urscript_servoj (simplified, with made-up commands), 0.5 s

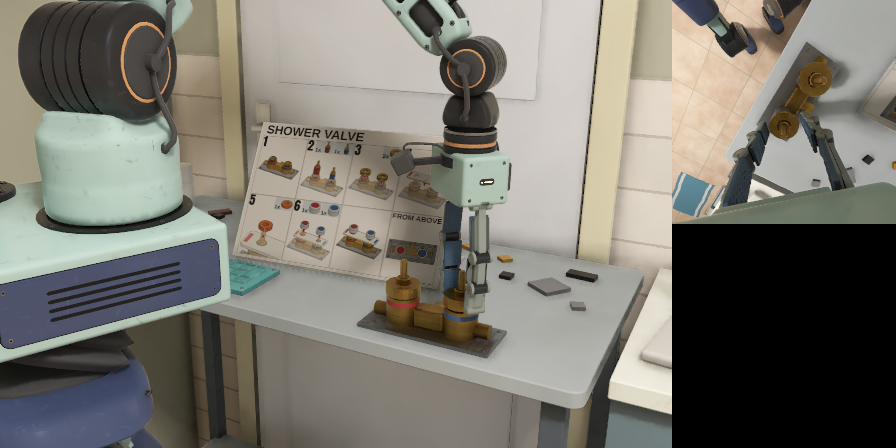R joints -32 50 -52 119 61 43 138, 441 -75 72, 0 0 -100, 31 95 0, 56. Torso joints 362. Base. Camera -193 -702 450, 54 78 -31, 82 -57 -1
servoj([-0.5539, 0.8710, -0.9017, 2.0763, 1.0583, 0.7581, 2.4122])
rq_move(151)
set_torso([0.362])
set_base([0.000, 0.000, 0.0000])

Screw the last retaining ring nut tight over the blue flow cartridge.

servoj([-0.4103, 0.7564, -0.7061, 2.0784, 0.8563, 0.6250, 1.5426])
